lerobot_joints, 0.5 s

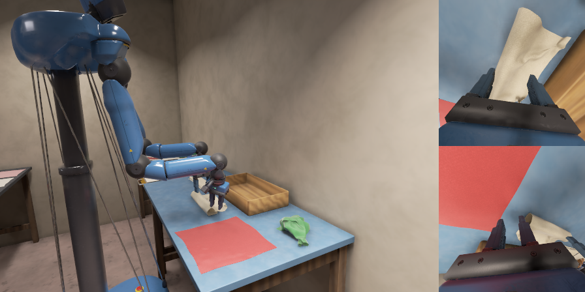R joints 13 2 94 16 -98 -54, 445 -235 88, 2 28 -96, -68 71 19, 30. L joints -29 13 81 0 -94 -47, 461 8 86, 0 1 -100, 97 24 0, 70. Torso joints 787. Base. Camera 83 -1223 541, 36 92 -17, 93 -37 -4
{"right_j1.pos": 12.7, "right_j2.pos": 2.0, "right_j3.pos": 93.5, "right_j4.pos": 16.2, "right_j5.pos": -97.6, "right_j6.pos": -53.5, "right_grip.pos": 32, "left_j1.pos": -28.7, "left_j2.pos": 12.6, "left_j3.pos": 81.4, "left_j4.pos": -0.3, "left_j5.pos": -94.2, "left_j6.pos": -47.2, "left_grip.pos": 74, "t1.pos": 786.5, "forward.pos": 0.0, "left.pos": 0.0, "turn_left.pos": 0.0}

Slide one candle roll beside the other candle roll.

{"right_j1.pos": 18.3, "right_j2.pos": 1.0, "right_j3.pos": 93.0, "right_j4.pos": 19.3, "right_j5.pos": -99.6, "right_j6.pos": -65.7, "right_grip.pos": 32, "left_j1.pos": -31.1, "left_j2.pos": 12.1, "left_j3.pos": 81.4, "left_j4.pos": -0.1, "left_j5.pos": -93.8, "left_j6.pos": -56.2, "left_grip.pos": 74, "t1.pos": 786.6, "forward.pos": -0.1, "left.pos": 0.1, "turn_left.pos": 0.0}
